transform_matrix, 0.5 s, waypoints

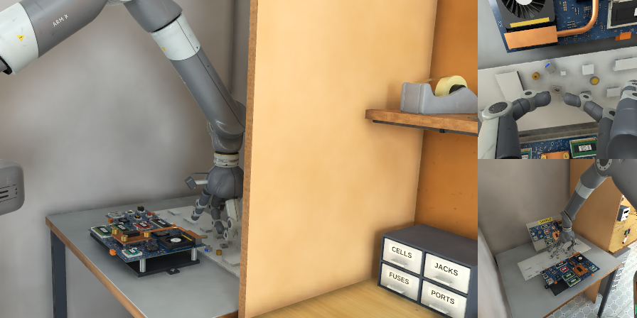R 561 -285 39, 2 2 -100, 66 75 3, 20, tips 0 -23 158, 30 122 159, 0 21 160, -30 125 157. Base. Camera -464 -777 437, 90 40 -18, 41 -91 4
matrix: -0.752 0.660 0.016 0.561 0.660 0.751 0.021 -0.285 0.002 0.026 -1.000 0.039; gripper: 0.020; thumb: 0.000 -0.023 0.158; index: 0.030 0.122 0.159; middle: 0.000 0.021 0.160; ring: -0.030 0.125 0.157
base: 0.000 0.000 0.000

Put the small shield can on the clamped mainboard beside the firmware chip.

matrix: -0.749 0.662 0.016 0.562 0.663 0.749 0.019 -0.285 0.001 0.025 -1.000 0.012; gripper: 0.021; index: 0.030 0.125 0.156
